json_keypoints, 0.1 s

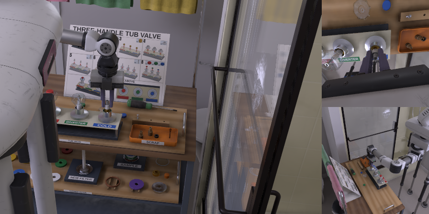R 569 -296 971, 0 1 -100, -3 -100 -1, 16. Base. Camera -644 -339 1700, 85 -10 -52, -8 -99 7
{"arm": {"points": [569.7, -296.7, 1091.1, 569.9, -278.1, 971.2, 569.0, -313.8, 971.0]}, "base": [0.0, 0.0, 0.000]}

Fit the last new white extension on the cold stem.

{"arm": {"points": [569.7, -296.6, 1086.1, 569.8, -279.9, 966.2, 569.0, -311.9, 966.0]}, "base": [-0.1, 0.0, 0.000]}
